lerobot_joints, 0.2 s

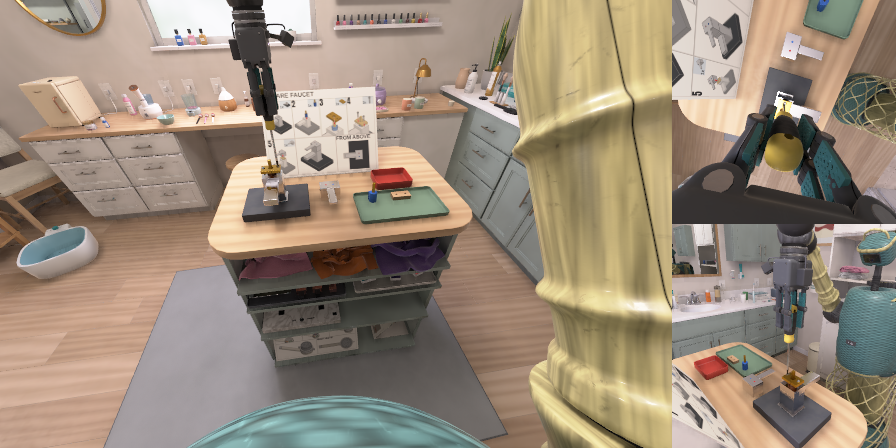R joints 139 -1 51 66 149 87 131, 774 115 303, 1 0 -100, -100 -8 -1, 31. Torso joints 503. Base. Camera 131 -33 463, 76 -2 -65, -4 -100 -2
{"j1.pos": 139.4, "j2.pos": -1.0, "j3.pos": 50.6, "j4.pos": 65.6, "j5.pos": 149.2, "j6.pos": 86.6, "j7.pos": 130.7, "grip.pos": 27, "t1.pos": 502.8, "forward.pos": 0.0, "left.pos": 0.0, "turn_left.pos": 0.0}

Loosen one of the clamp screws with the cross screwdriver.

{"j1.pos": 136.0, "j2.pos": 0.8, "j3.pos": 56.3, "j4.pos": 64.9, "j5.pos": 143.9, "j6.pos": 89.3, "j7.pos": 106.6, "grip.pos": 0, "t1.pos": 502.5, "forward.pos": 0.0, "left.pos": 0.0, "turn_left.pos": 0.0}
